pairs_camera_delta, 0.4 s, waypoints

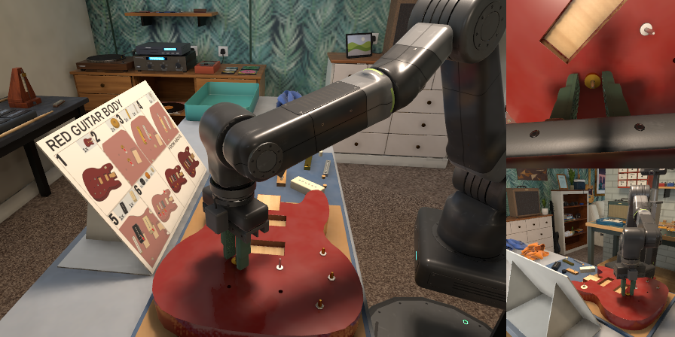R -29 149 569, 0 89 46, 67 34 -66, 25. Camera 471, 0 -88 -47

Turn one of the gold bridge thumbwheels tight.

position x=+1 y=+0 z=-1 rotation rx=+0.1 ry=-28.1 rz=-14.5
